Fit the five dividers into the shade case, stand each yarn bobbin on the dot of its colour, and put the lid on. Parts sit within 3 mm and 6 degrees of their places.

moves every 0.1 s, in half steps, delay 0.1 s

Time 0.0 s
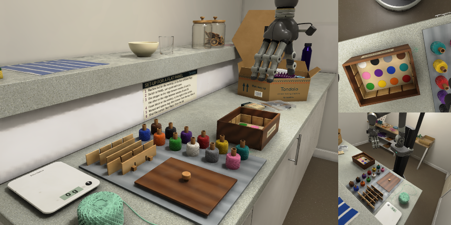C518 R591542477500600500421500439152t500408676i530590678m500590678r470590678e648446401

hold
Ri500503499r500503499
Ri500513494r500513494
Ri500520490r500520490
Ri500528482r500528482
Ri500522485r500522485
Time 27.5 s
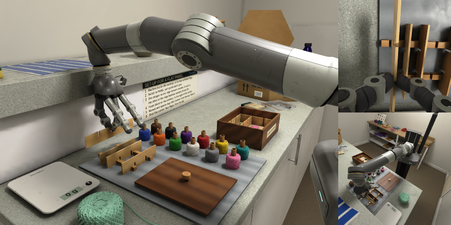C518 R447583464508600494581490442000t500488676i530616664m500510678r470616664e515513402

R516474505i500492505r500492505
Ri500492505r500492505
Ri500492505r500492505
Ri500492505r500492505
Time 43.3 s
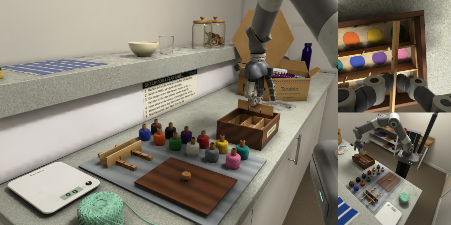C518 R588580517507600506573490568000t500487675i530595676m500509678r470596676e571470424

R500506500503500499500
R500512500504500498500
R500518500
R500522500501498498500
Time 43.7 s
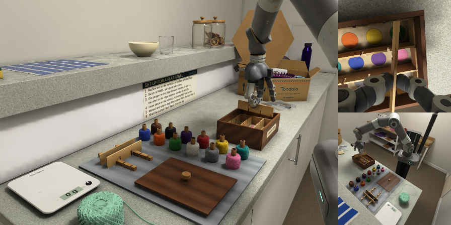C518 R588582517508599508573489567000t500487675i530595676m500509678r470596676e570470423

R500524500500488500500
R500522500500478500500
R503522499500476500500
R501520498500478500500
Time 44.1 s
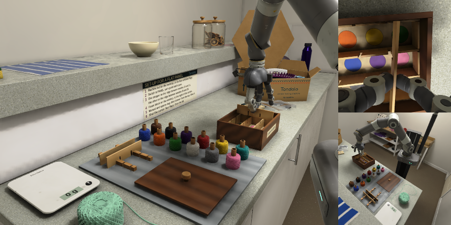C518 R588587517508599509566488574000t500487675i530595676m500509678r470596676e571471425

R500518500500486500500
R498518499
R500524500
R500530500
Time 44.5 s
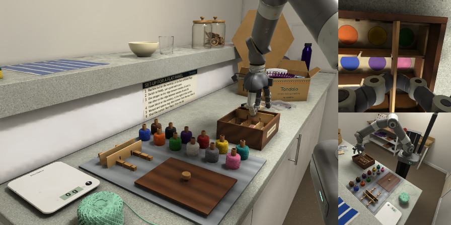C518 R588591517507599509558488581000t500487675i530595676m500509678r470596676e572472426

R501532498
R500530500
R500526500
R500518500
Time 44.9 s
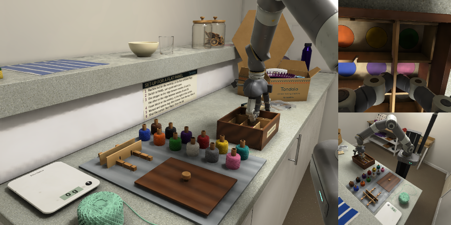C518 R588598517507599509558489581000t500487675i530595676m500509678r470596676e571475429

R500508500
hold
R500502500
hold
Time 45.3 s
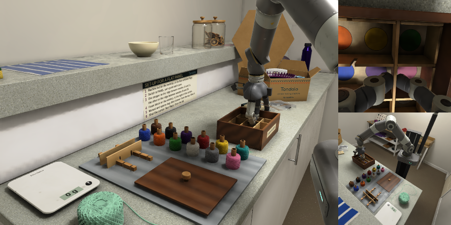C518 R588601517507599509558488581000t500488675i530595676m500509678r470596676e571476430

Rt500506498m500490496r500499500
Rt500502499m500496499r500499500
Rt500499500m500501500r500501500
Rt500498500m500502500r500501500
Rt500497500m500503500
Rt500497500
Rm500502500
Ri500512494m500502500r500512493
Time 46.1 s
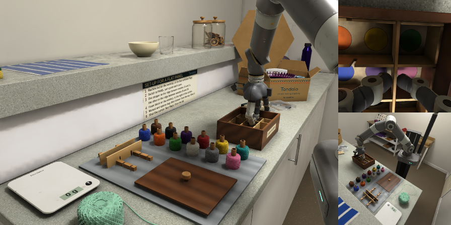C518 R588601517507599509558488581005t500484675i530595676m500513678r470596676e571476430

R500494500t500499500i500520489m500502500r500520488
R500470500i500520488r500520487
R498440499i500517488r500515489
R495416497500502500500t500499500i500512491m500501500r500511491
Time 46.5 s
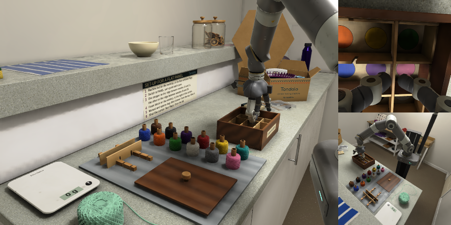C518 R588596517507599509558488580008t500483676i530613666m500515678r470615665e571475429

R485410493500506500500i500508493
R457434482500514500500i500504496r500505496
R425468465498524499500i500501499
R406492458498530499500i500505496
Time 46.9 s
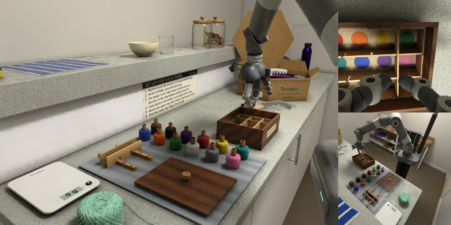C518 R581580514507599510565488575010t500482676i530620661m500516678r470624657e570467420

R401502457498532499500i500505496
R404504457498532499500e457502470
R404506457499532502500e459504471
R403506458499532502500e455508471
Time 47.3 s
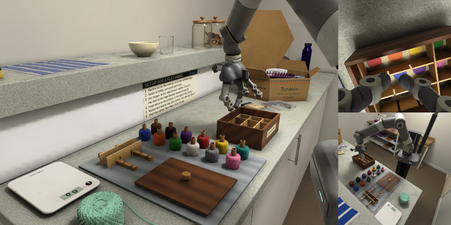C518 R560580505510599507581488557010t500482676i530624658m500516678r470625657e560467413

R404504457500532500500
R404504457500532500500
R404504457499532502500
R405506460499532502500
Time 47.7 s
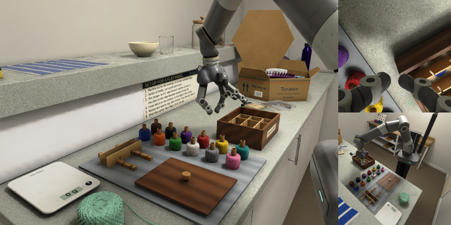C518 R538581495511599505593488535010t500482676i530623658m500516678r470625657e550469406

R403506458499530502500
R404504457500530500500
R406504458500532500500
R406504458499532502500
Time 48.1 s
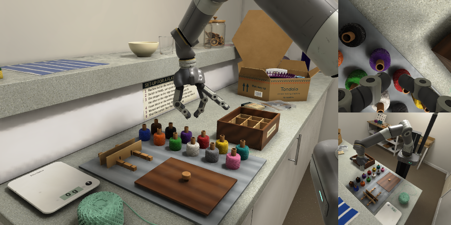C518 R516582486511599502599489511010t500482676i530623658m500516678r470624657e539474399

R405504460499532502500
R406504458499530502500
R404506457500530500500
R404506457500532500500
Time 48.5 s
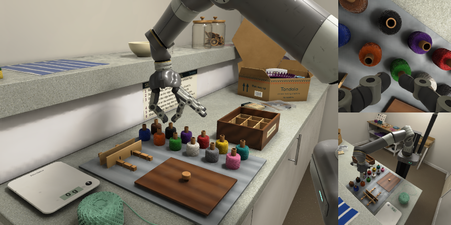C518 R494583477511599499598489486010t500482676i530623658m500516678r470624657e530481395

R404504457499532502500
R406504458499532502500
R407504459501530503500
R407506459501530503500
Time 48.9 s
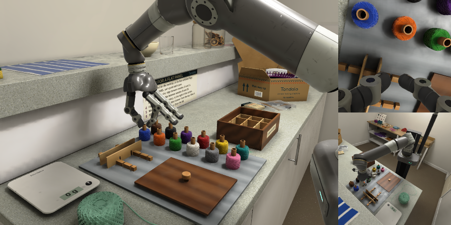C518 R473584467510599496592489461010t500482676i530623658m500516678r470624657e521490392

R411504461499530502500
R427504469500524500500
R448504478501518503500
R473500487
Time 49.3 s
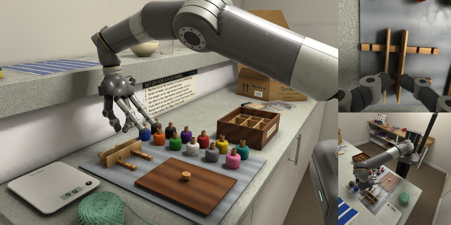C518 R454585459509599494582489443010t500482676i530623658m500516678r470624657e515501392

R493498496499502502500
hold
hold
hold
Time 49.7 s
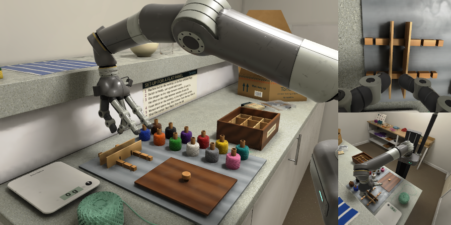C518 R452585458508599494580490441010t500482676i530623658m500516678r470624657e514503392

hold
R501500503
hold
hold
R500498500
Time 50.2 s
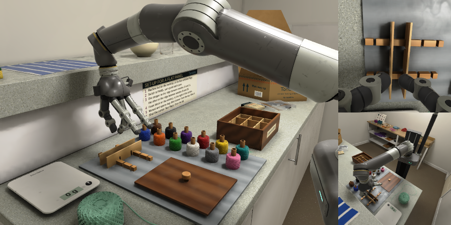C518 R452585459508599494580490441010t500482676i530623658m500516678r470624657e515503392

hold
hold
R500522500
R500546500
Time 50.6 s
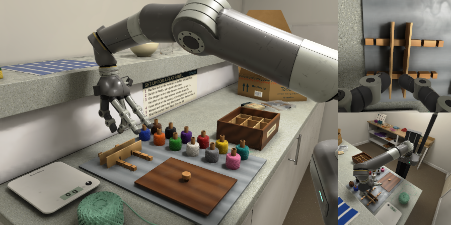C518 R452585459508600494580490441010t500482676i530623658m500516678r470624657e515503392

R499560497
R499560497
R501548498
R500532500
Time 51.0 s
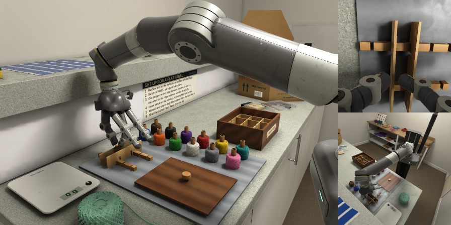C518 R452598458508599494580490441010t500482676i530623658m500516678r470624657e513508392

R502516501
hold
hold
Rt500503500m500495500
Rt500504500
